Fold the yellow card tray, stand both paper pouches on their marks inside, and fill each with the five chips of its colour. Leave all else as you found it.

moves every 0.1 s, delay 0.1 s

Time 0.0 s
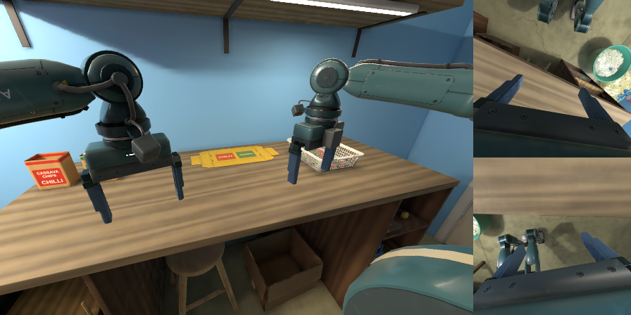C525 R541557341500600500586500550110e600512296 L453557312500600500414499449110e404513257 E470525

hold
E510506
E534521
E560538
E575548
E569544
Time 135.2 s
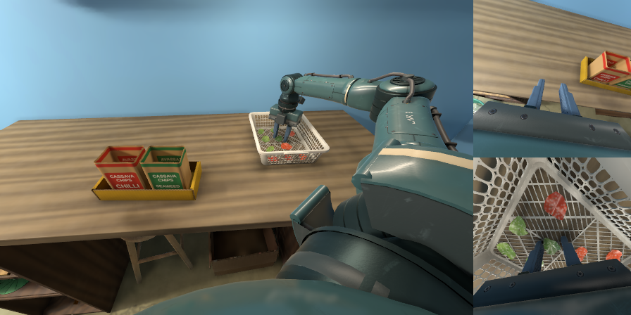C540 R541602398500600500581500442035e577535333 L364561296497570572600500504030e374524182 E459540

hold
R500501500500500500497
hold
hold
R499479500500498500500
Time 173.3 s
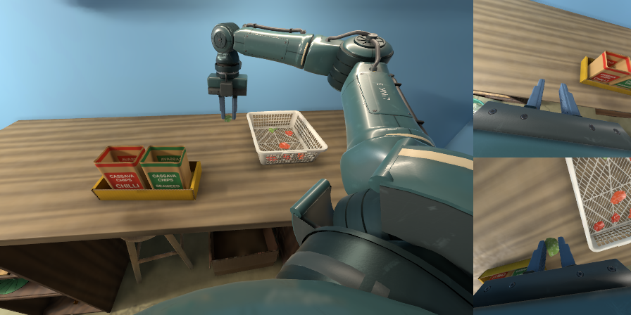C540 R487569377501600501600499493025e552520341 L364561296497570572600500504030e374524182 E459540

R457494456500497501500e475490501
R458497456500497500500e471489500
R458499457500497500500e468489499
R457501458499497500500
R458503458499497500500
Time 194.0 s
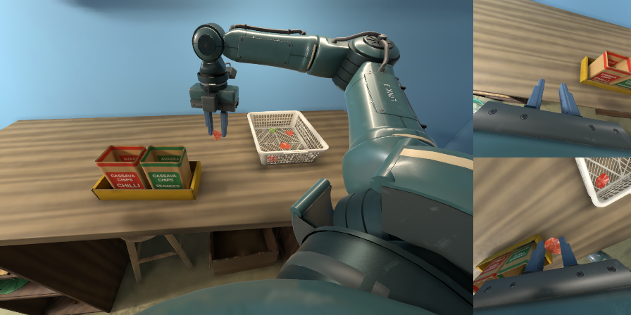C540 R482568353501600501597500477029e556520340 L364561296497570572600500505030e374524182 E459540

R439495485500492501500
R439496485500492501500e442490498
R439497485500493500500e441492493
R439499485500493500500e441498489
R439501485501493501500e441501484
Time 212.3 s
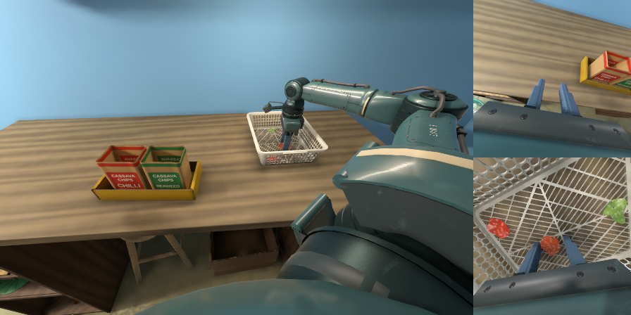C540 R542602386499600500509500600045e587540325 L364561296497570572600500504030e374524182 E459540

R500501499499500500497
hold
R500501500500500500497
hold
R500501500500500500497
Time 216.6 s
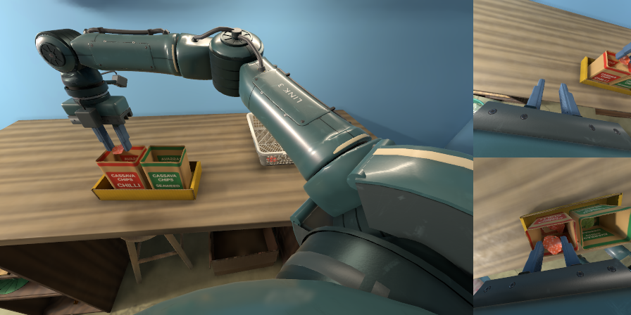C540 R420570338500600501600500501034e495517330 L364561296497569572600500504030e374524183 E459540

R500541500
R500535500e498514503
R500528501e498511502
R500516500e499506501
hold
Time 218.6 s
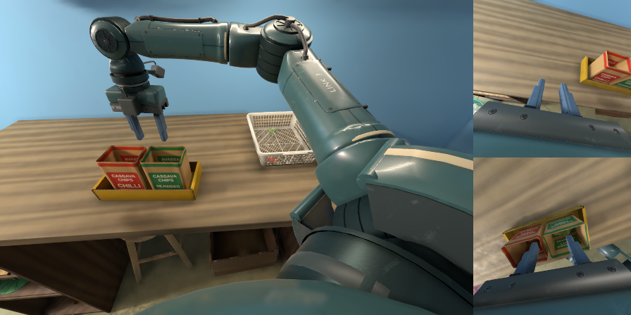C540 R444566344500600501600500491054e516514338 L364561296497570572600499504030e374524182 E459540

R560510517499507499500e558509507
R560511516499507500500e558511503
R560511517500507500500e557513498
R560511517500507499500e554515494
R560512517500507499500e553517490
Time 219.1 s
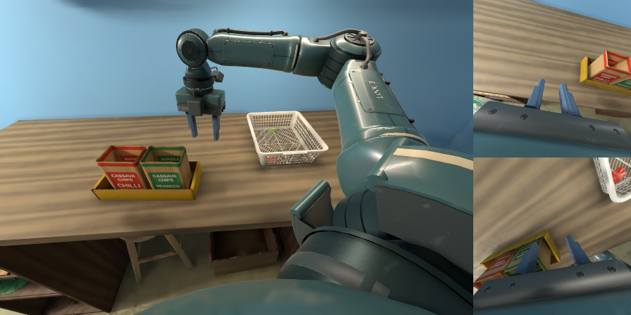C540 R476571354500600501597501477054e548519341 L364561296497570572600500504030e374524182 E459540

R560512517500507500500
R560512516500507500500
R559512516500507499500
R558514517499507499500
R555517516499507500500
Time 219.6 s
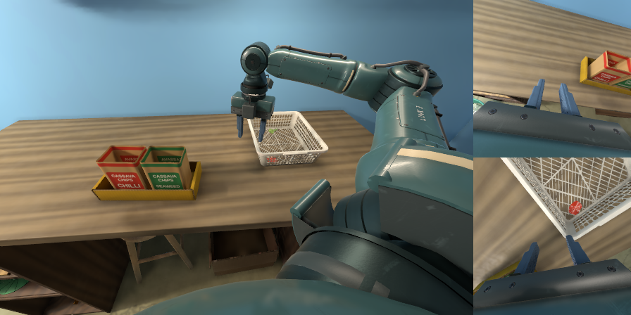C540 R506577362500600501594500466054e576530333 L364561296497570572600500504030e374524182 E459540

R550518514500506500500
R532512509
R513505504500502499500
R502501502
hold
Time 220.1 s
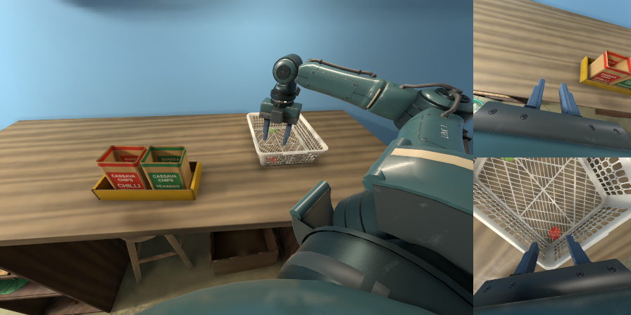C540 R527584368500600500590500457054e588538324 L364561296497570572600500504030e374524182 E459540

hold
hold
R501514496500500500497
R502528494500500499500
R502532496
R500527498500500500497
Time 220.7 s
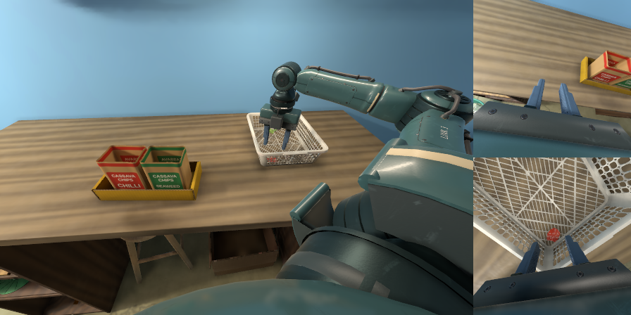C540 R528590367501600500590499457051e589539324 L364561296497570572600500504030e374524182 E459540

R499522500
R500518500
R500514500
R500510500
hold
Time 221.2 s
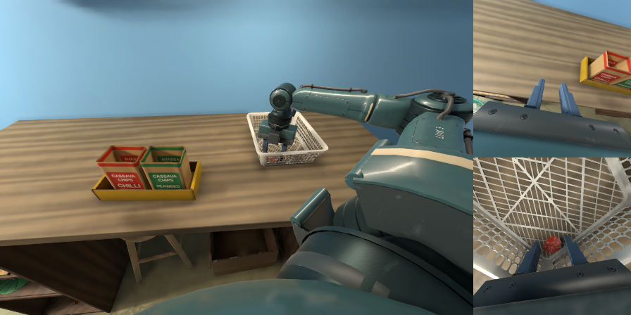C540 R528601366501600500591499457048e589540323 L364561296497570572600500504030e374524182 E459540

hold
R500501500
hold
R500501500500500500497
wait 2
R500501500499500500497
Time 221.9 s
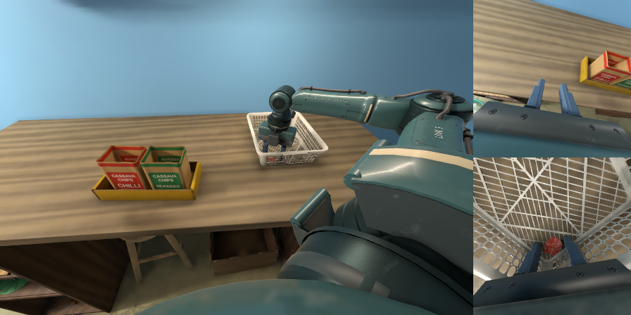C540 R528602366501600500591499457046e589540324 L364561296497570572600500504030e374524182 E459540

hold
R500501500500500500497
hold
R500501500500500500497
hold
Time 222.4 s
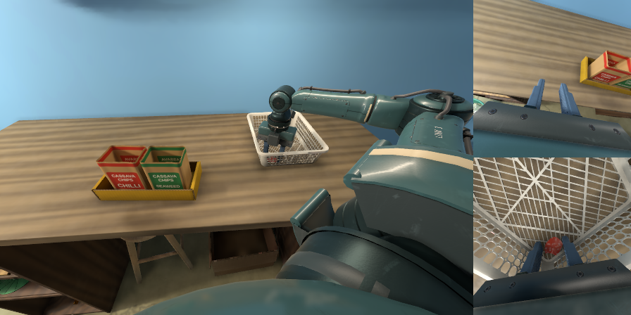C540 R528602366501600500591499458037e589540324 L364561296497570572600500504030e374524182 E459540

R500501500500500500497
hold
hold
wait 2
R500479500500499500500
R498458500500497501500
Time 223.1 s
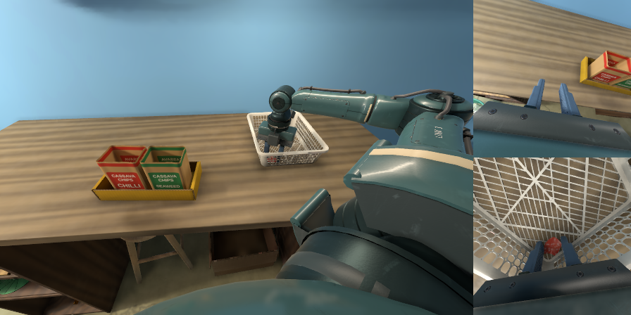C540 R528602366501600500591499458035e589540324 L364561296497570572600500504030e374524182 E459540

R489451497500496501500
R479455494500495500500
R468462492500494500500e480483516 Le500501500
R459469489500494500500
R451476487500494500500
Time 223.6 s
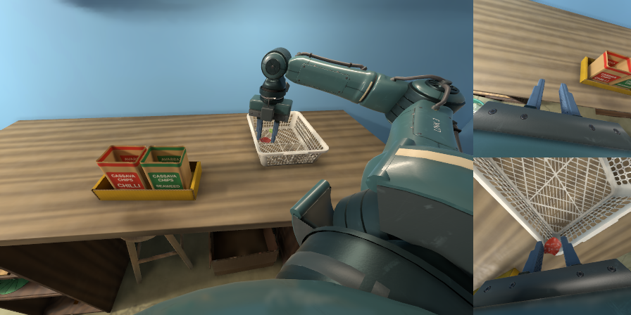C540 R517578364500600500594500466035e584535328 L364561296497570572600500504030e374524182 E459540

R444484484500494499500
R440489484500494500500
R439490484500494500500e451476517
R440491484500494500500e449477513
R440491485500494501500e447482510
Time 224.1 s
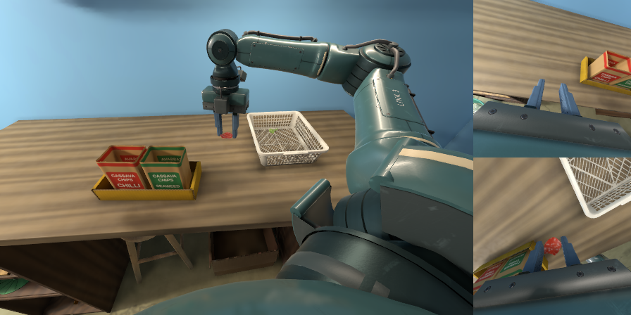C540 R489571356501600500597499476035e561523339 L364561296497570572600500505030e374524182 E459540

R440492485500493501500e446486506
R440492484500493501500e444488502
R440493484500494500500e442491498
R440496484500494500500e441493494
R439499485500494501500e441496489
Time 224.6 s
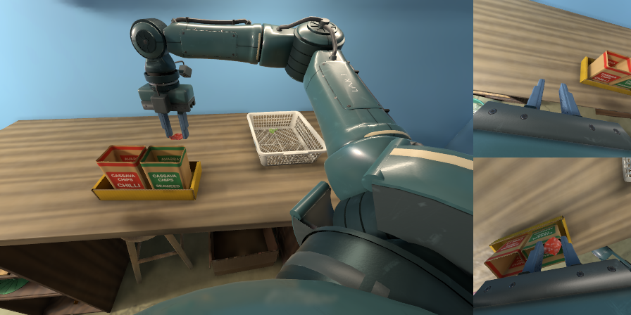C540 R456566347501600500599499487035e531515341 L364561296497570572600500505030e374524182 E459540

R439501485500494501500
R441502485501494501500
R446503486501494501500
R465502491
R486501497
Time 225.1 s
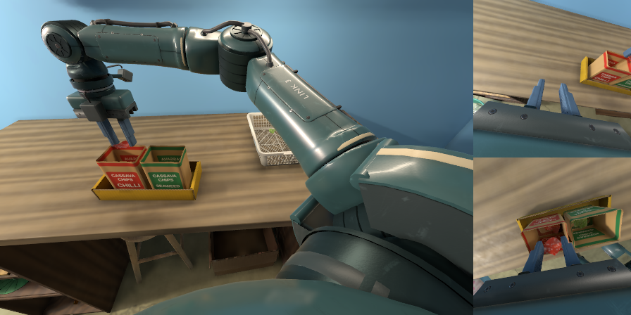C540 R422567338501600500600499499035e499516332 L364561296497570572600500505030e374524182 E459540

hold
hold
hold
hold
hold
R500520501
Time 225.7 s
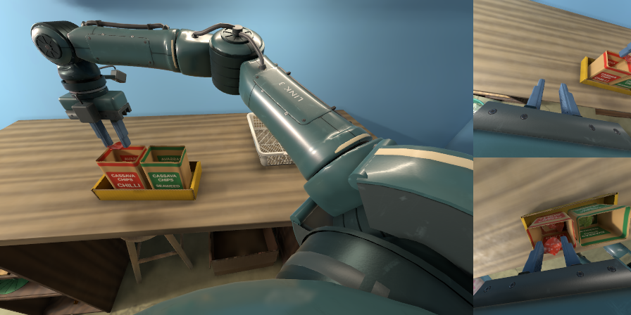C540 R420567338500600500600500499035e495516330 L364561296497570572600500504030e374524182 E459540

R500539501e500515506
R500546501e500518506
R500540500e500517505
R500535500e499517504
R500528500e498512502
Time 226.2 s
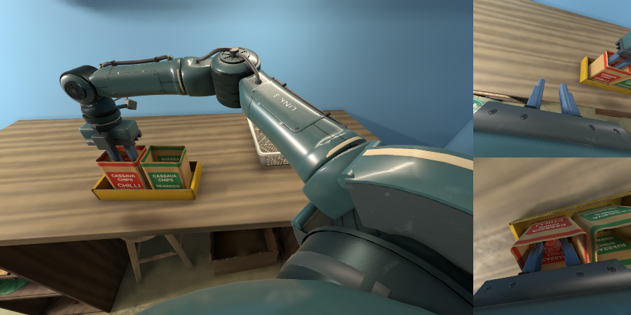C540 R420585338500600501600500500035e495524332 L364561296497570572600500504030e374524182 E459540

R500516500e499507501
R500505500500500500500
hold
hold
R500499500500500500520
R500496500
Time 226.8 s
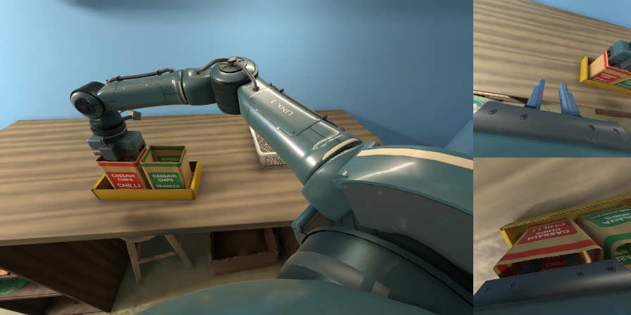C540 R420593338500600501600500500035e495527333 L364561296497570572600500504030e374524182 E459540

R500488500
R500478500
R501467501
R503459502
R510458506e509479499
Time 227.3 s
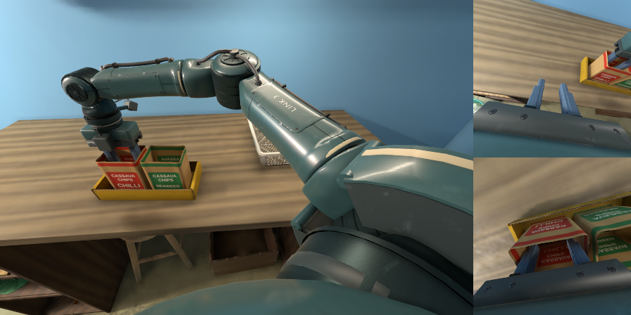C540 R420586338500600501600500500055e496524332 L364561296497570572600500504030e374524182 E459540

R519462511e517479503
R529471518500501500500
R537482524
R545494529
R550502533500501500500e546501515
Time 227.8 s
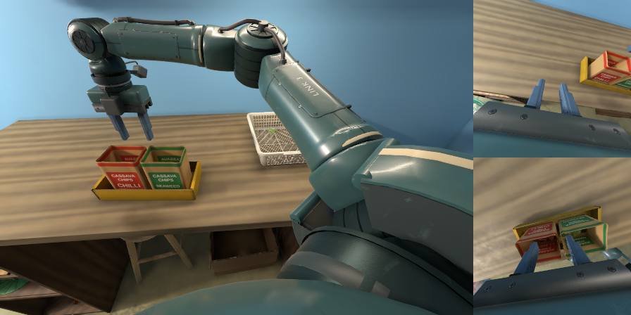C540 R432566346500600501600500498055e507515336 L364561296497569572600500504030e374524182 E459540

R552505534e547503512
R553506534499501499500e546506509
R553508534499501499500e543510507
R552509534500501500500e542509504
R552509534500501500500e540509501
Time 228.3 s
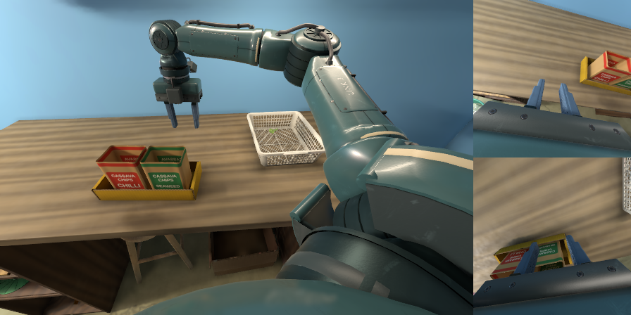C540 R461568364500600500600500497055e533518342 L364561296497569572600500504030e374525182 E459540

R552508535e536509499
R552508534500501500500e534510497
R552508534500502500500e531511496
R552508534e525508496
R552508535501501499500
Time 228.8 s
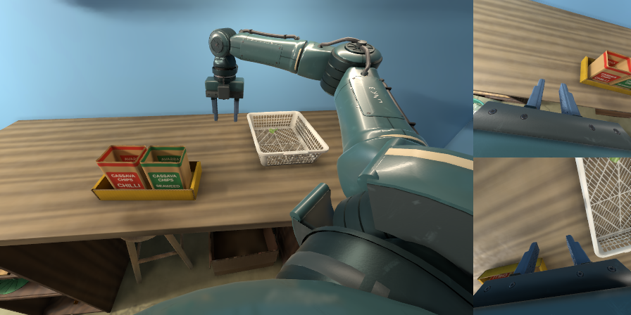C540 R489572383500600500600500495055e552523341 L364561296497570572600500504030e374525182 E459540

R552508535501501500500
R552509534500501500500
R551510534500501500500
R550512534501501500500
R548515533501501500500e496504502
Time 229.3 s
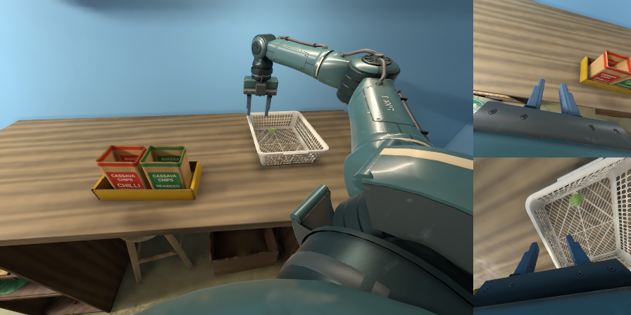C540 R518577402500600500600500493055e561528340 L364561296497570572600500504030e374524182 E459540

R544517530501501499500
R527511519501501499500
R511505508
hold
hold
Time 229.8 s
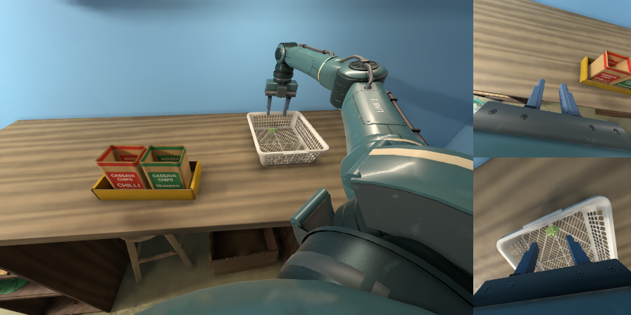C540 R536583414500600500600500491055e558530341 L364561296497570572600500504030e374524182 E459540

hold
hold
R499507500500510500497
R498515500499520499500
R498518500499523499500
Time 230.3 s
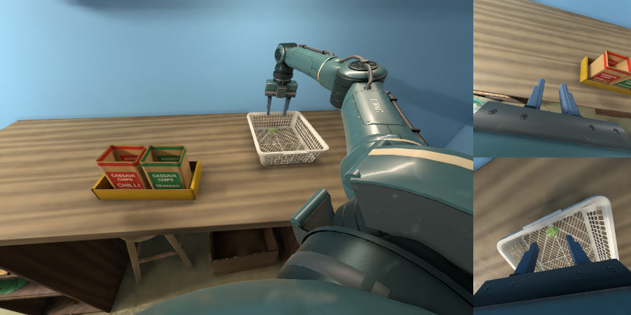C540 R536584414500600501599500485054e558531341 L364561296497569572600500504030e374524182 E459540

R497518500499521499497
R499521500500513500500
R499523500500505500497
R500522500
R499518500
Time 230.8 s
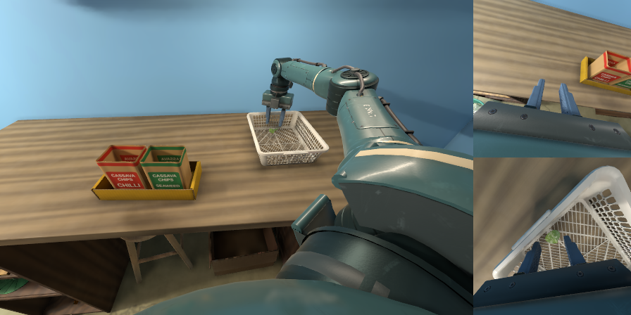C540 R536595414502600499590498457046e557535342 L364561296497570572600500504030e374524182 E459540

R500514500
R501510500
hold
R500502500
hold
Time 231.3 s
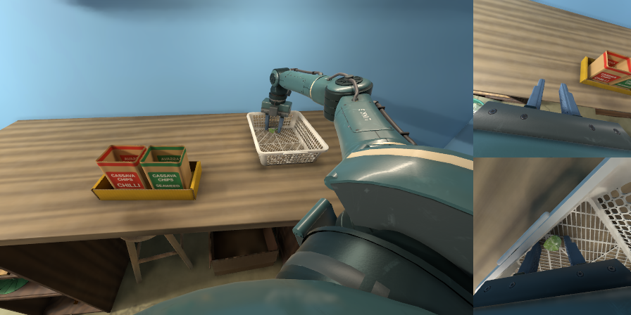C540 R536602414502600499590498457046e556538342 L364561296497570572600500504030e374524182 E459540

hold
R500500500500500500497
hold
R500500500500500500497
hold
R500500500500500500497
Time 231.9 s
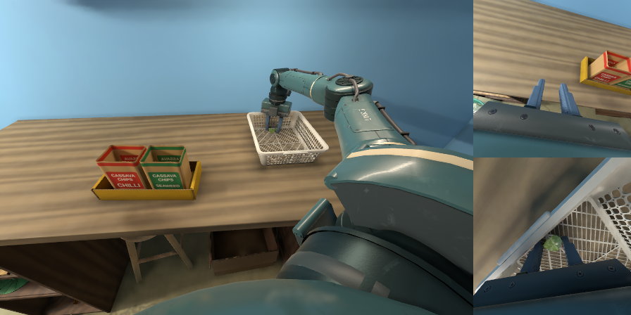C540 R535602414502600499590498457039e556538342 L364561296497570572600500504030e374524182 E459540

hold
R500500500500500500497
hold
hold
hold
R500478500501498501500e504488499
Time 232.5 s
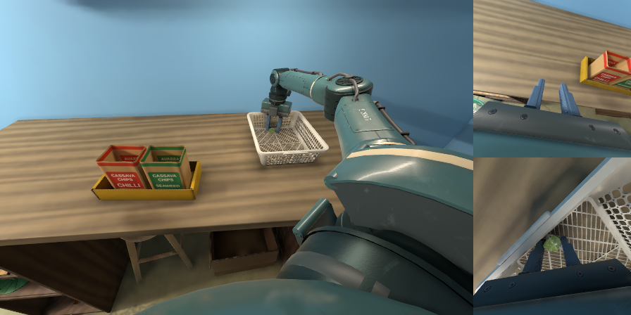C540 R535602414502600499590498457034e556538342 L364561296497570572600500504030e374524182 E459540

R498456498501497501500
R491449491500496501500
R483454484500495501500
R473462477500494500500
R465470469500494500500
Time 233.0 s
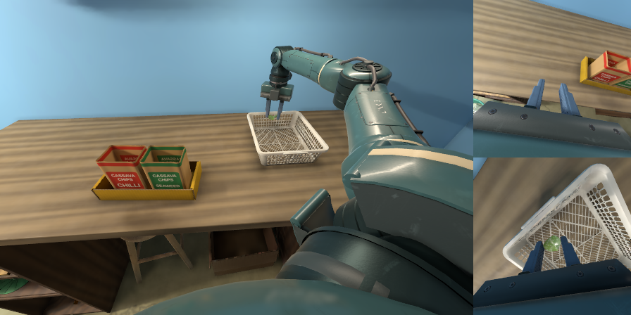C540 R532583410500600501593500463034e561530340 L364561296497570572600500504030e374524182 E459540

R459479463499494500500e506491497
R454485460499494500500e501490498
R451489458499494500500e496492500
R451492457499494500500e491493502
R450492457499493500500
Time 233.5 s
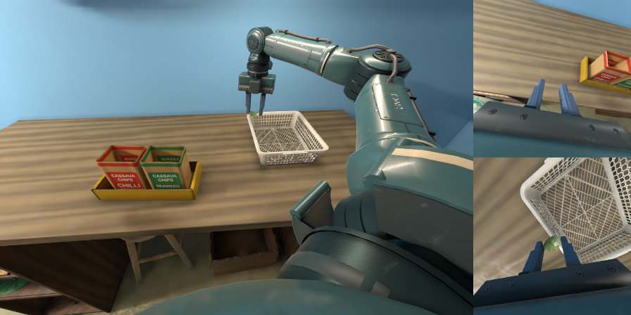C540 R509571391500600501596500474034e563525339 L364561296497570572600500504030e374524182 E459540

R450492457500493500500
R451492457500494500500
R451493457499494500500e473487504
R451495457499494500500
R451496458500494500500
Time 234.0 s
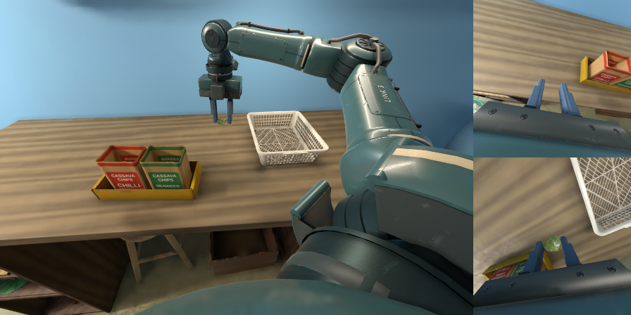C540 R482567367501600501599500485034e552520341 L364561296497570572600500504030e374524182 E459540

R451499458500494500500
R451501458499493500500e459490499
R452502459499494501500
R456502463500495501500
R472502476500496500500
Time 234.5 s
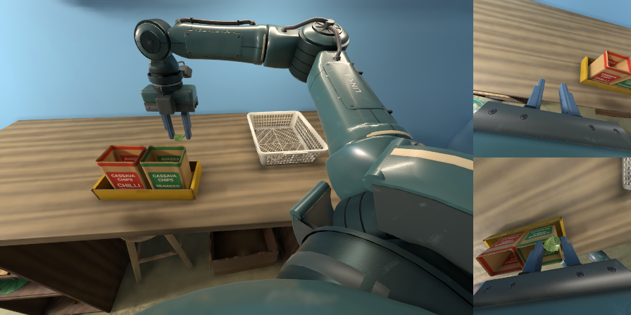C540 R458566346501600501600499496034e530515341 L364561296497570572600500504030e374524182 E459540

R489502490
R498501499
R500500501
hold
hold
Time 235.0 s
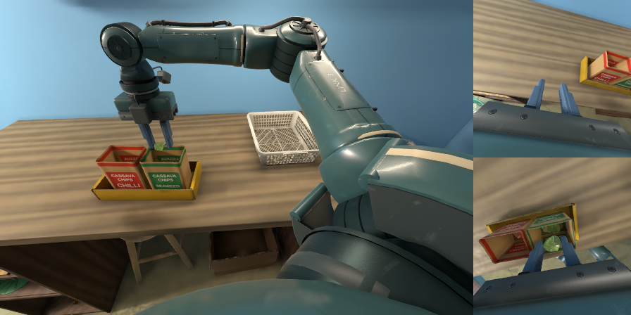C540 R447567338501600500600499501034e523515340 L364561296497570572600500504030e374524182 E459540

hold
hold
R500519500
R500539501e501515505
R500545501e499517505
R500541500e499515504
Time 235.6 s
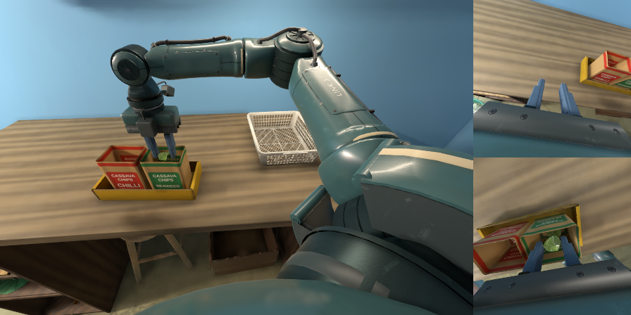C540 R448578338501600500600499501034e523518341 L364561296497570572600500504030e374524182 E459540

R500535500
R500528500
R500516500
hold
hold
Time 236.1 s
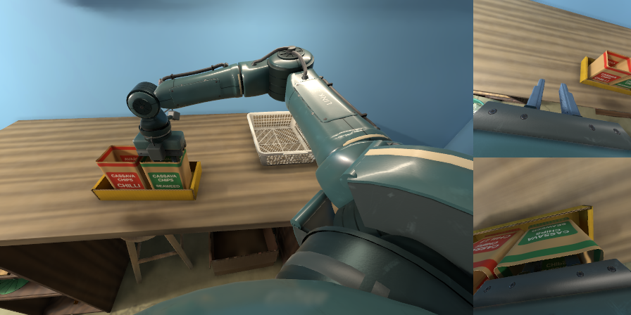C540 R448592338500600500600500501034e522525343 L364561296497570572600500504030e374525182 E459540

hold
R500500500500500500520
R500499500
hold
hold
hold
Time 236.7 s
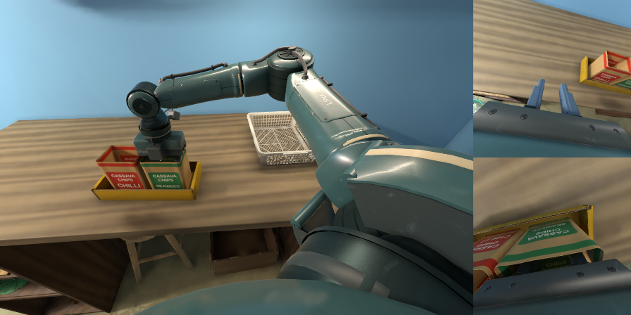C540 R448592338500600500600500501048e522525343 L364561296497570572600500504030e374525182 E459540

hold
R500495500
R500487500
R500476500
R500467500
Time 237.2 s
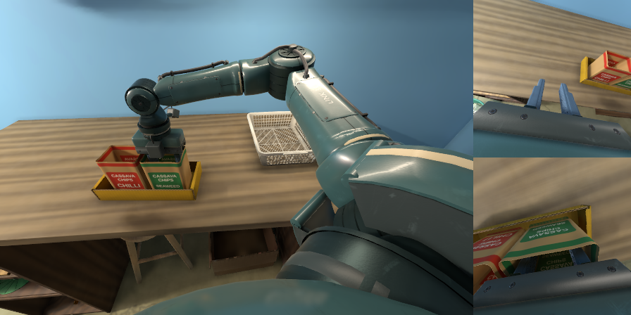C540 R448590338500600500600500501054e522524342 L364561296497570572600500504030e374524182 E459540

R501459499e503480495
R504455498
R510456495
R517461491
R526468487
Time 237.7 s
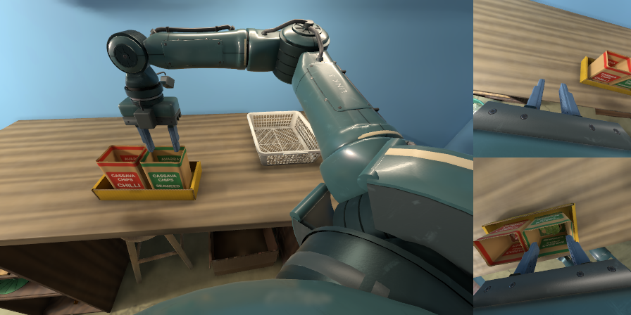C540 R449570337500600501600500501054e525515340 L364561296497570572600500504030e374524182 E459540

R534475483
R540481480e536492497
R542484479
R534489483
R518495491
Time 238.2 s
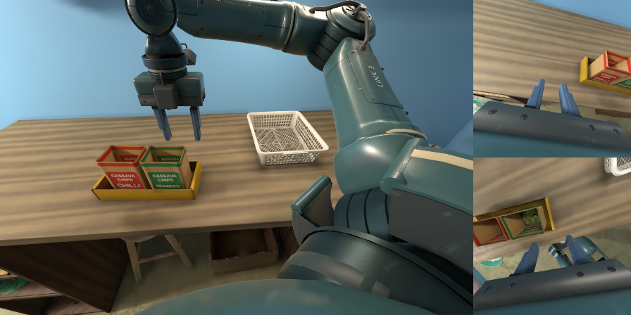C540 R468554328500600501600500501054e542510339 L364561296497569572600500504030e374524182 E459540

R505499498
hold
R500500500
hold
hold
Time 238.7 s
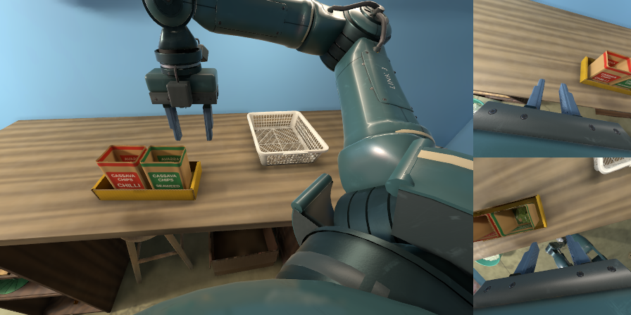C540 R473553326500600501600500500054e546510338 L364561296497570572600500504030e374524182 E459540

hold
hold
hold
hold
hold
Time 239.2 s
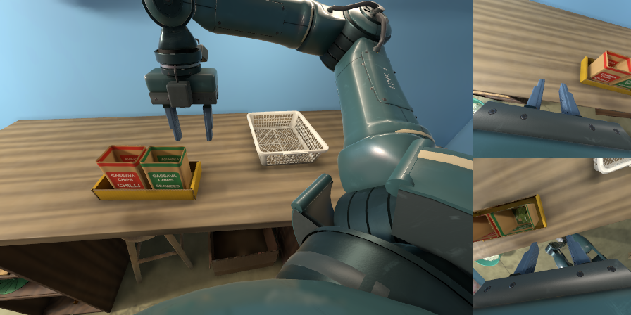C540 R473553326500600500600500500054e546510338 L364561296497570572600500504030e374524182 E459540

done
